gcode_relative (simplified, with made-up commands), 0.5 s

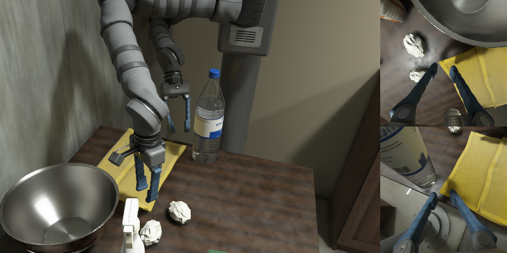R 203 297 799, -23 59 -78, 93 37 0, 34. L 257 622 808, 0 0 -100, 66 -75 0, 34. Camera 135 1292 1464, 3 -84 -55, -99 -8 7

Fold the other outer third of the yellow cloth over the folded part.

T1 G91 G1 X-14.7 Y25.7 Z-37.3
T2 G91 G1 X-2.2 Y0.4 Z-47.7
